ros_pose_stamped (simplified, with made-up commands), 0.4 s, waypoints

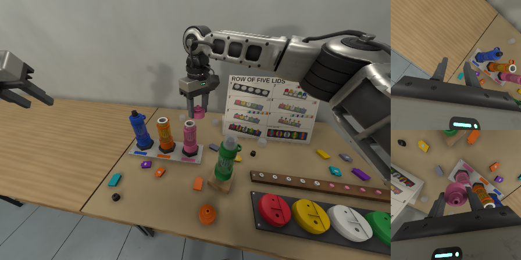R 519 -54 1020, -1 -1 -100, -55 83 0, 49. L 459 365 1112, 49 9 -87, 18 -98 0, 39. Base. Head -5 40. Camera 125 -8 1268, 76 -7 -64, -9 -100 0
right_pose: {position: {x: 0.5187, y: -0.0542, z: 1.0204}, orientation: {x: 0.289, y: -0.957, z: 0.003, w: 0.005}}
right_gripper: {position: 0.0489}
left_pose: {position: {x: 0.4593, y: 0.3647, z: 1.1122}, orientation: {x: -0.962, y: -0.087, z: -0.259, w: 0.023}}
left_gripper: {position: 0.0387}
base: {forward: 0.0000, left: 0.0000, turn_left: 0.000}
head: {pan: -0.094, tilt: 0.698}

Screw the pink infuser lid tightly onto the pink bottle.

right_pose: {position: {x: 0.5218, y: -0.0231, z: 1.0153}, orientation: {x: 0.321, y: -0.947, z: 0.001, w: 0.002}}
right_gripper: {position: 0.0389}
left_pose: {position: {x: 0.4591, y: 0.3649, z: 1.1121}, orientation: {x: -0.962, y: -0.087, z: -0.259, w: 0.022}}
